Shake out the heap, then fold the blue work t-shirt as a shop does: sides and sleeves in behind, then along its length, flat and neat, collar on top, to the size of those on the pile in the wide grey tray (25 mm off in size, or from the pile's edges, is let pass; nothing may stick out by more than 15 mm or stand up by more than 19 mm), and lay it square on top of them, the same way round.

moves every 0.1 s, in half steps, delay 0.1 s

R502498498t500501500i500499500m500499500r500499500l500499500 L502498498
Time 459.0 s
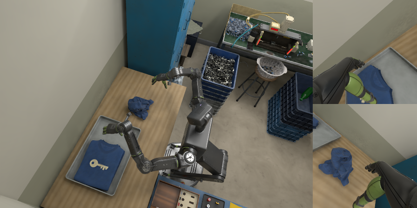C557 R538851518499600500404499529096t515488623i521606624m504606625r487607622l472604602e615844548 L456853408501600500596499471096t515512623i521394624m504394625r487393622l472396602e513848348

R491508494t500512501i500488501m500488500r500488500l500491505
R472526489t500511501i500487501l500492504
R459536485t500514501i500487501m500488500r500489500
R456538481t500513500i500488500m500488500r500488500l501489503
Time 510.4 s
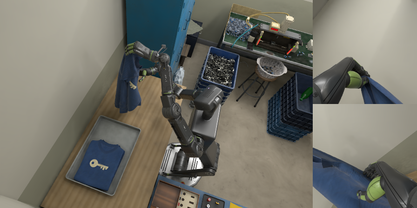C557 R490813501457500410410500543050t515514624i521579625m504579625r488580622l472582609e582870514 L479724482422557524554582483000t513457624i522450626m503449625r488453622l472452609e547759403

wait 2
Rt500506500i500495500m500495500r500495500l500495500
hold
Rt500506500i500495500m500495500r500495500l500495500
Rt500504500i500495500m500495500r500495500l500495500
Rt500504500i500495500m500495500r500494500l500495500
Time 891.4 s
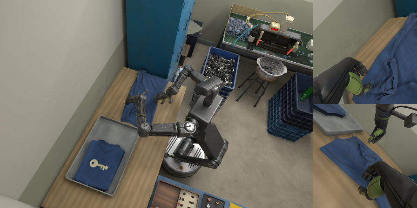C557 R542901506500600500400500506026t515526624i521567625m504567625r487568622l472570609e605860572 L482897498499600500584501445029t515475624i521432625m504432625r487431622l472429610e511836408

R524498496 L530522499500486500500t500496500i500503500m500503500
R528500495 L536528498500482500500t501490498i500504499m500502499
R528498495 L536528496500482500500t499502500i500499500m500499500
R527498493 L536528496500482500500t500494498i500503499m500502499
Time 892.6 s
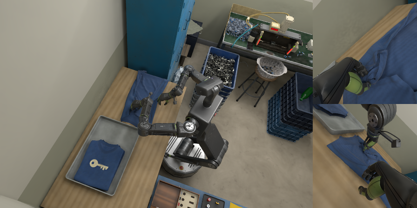C557 R551901504500600500400500506026t515526624i521567625m504567625r487568622l472570609e608861573 L494914497499600500593500462022t515472624i521435626m504434625r487434622l472432610e510844414

hold
hold
hold
hold
hold
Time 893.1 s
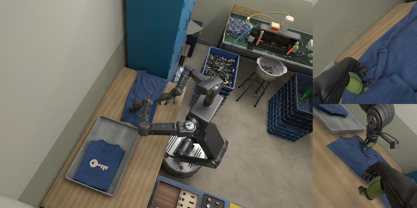C557 R550901504500600500400500506026t515526624i521567625m504567625r487568622l472570609e608860573 L494914497500600500593501463022t515472624i521435626m504434625r487434622l472432610e510845414

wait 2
Lt500495500i500506500m500505500r500505500l500506500
hold
Li500506500m500505500r500505500l501506500
Lt500496500i500506500m500506500r500505500l501506500
Lt500496500i500506500r500505500l500506500
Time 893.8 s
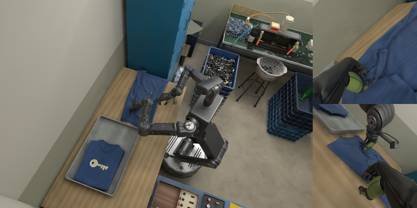C557 R550901504500600500400500506026t515526624i521567625m504567625r487568622l472570609e608860573 L494914497500600500593501463012t515467624i521441626m504440626r487439622l472439610e510845414

Lt500496500i500507499m500506499r500505500l500506500
Lt500496500i500507499m500506499r500505500l500506500
Lt500495500i500506499m500505500r500505500l500506500
Lt500495500i500505499m500505500r500505500l500506499
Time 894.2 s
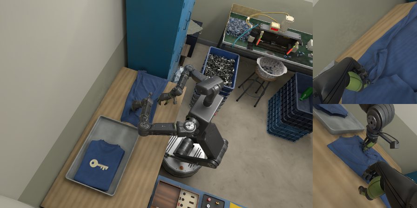C557 R550901504500600500400500506026t515526624i521567625m504567625r487568622l472570609e608860573 L494914497500600500593501463001t515464625i521448626m504447625r487446622l472447610e510845414

Lt500493500i500505499m500505500r500505500
Lt500492499m500506499r500505500
Lt501486495i499508497m500503498
Lt503472489i498516494m501507496
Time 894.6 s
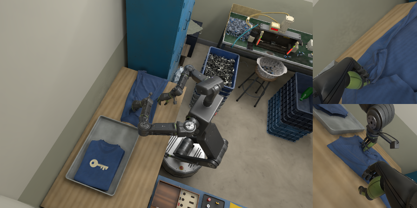C557 R550901504500600500400500506026t515526624i521567625m504567625r487568622l472570609e608860573 L494914497500600500593501463000t515462626i522448626m504451626r487452622l472451609e510845414

Lt505462480i497522490m501510494
hold
hold
Lt505463481
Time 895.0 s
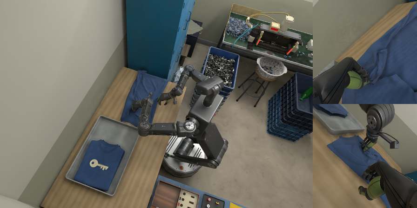C557 R550901504500600500400500506026t515526624i521567625m504567625r487568622l472570609e608860573 L494914497500600500593501463000t515460625i522449626m503451625r487453622l472451609e510845414

L502500500
hold
hold
L504498499
hold
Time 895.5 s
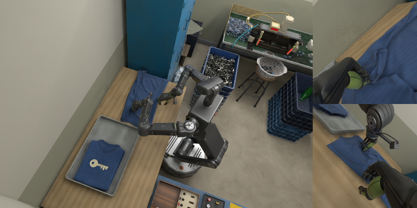C557 R550901504500600500400500506026t515526624i521567625m504567625r487568622l472570609e608860573 L494914497500600500593501463000t515460625i522449626m503451625r487453622l472451609e510845414

hold
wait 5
L500492502
L494476503
L489460504
